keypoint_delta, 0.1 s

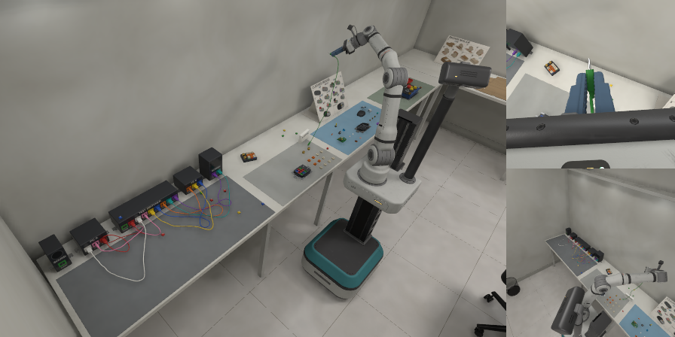R 516 741 1888, -75 63 22, 28 0 96, 9. Base. Camera 1419, 4 66 75, 100 -6 0

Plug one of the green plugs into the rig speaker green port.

R478459457508499533509499515 B500500500
